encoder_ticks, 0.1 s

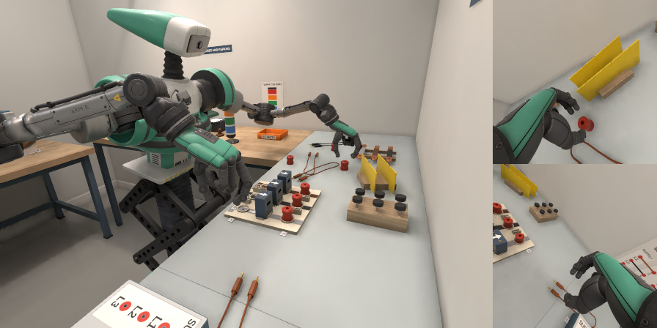R joints 122 93 -98 123 89 -66 12, 458 -326 991, 0 0 -100, 94 34 0, 38, tips 15 20 124, 23 73 126, 6 74 125, -10 40 66, -21 39 60. L joints 41 58 -26 106 41 -78 44, 568 341 865, 0 -1 -100, -97 -26 0, 39, tips 15 -20 124, 24 -74 125, 6 -74 125, -10 -40 66, -22 -39 59. Torso joints 200. Base. Camera 718 -676 1216, -47 81 -36, 87 49 -6
3441,3106,928,3449,3064,1297,2180,38,15,20,124,23,73,126,6,74,125,-10,40,66,-21,39,60,2519,2706,1748,3260,2512,1162,2543,39,15,-20,124,24,-74,125,6,-74,125,-10,-40,66,-22,-39,59,200,0,0,2048

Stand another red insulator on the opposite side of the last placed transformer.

3441,3106,928,3449,3064,1297,2181,38,15,20,124,23,73,126,6,74,125,-10,40,66,-21,39,60,2493,2706,1742,3258,2490,1189,2552,39,15,-20,124,24,-73,126,6,-74,125,-10,-40,65,-21,-40,60,200,0,0,2048
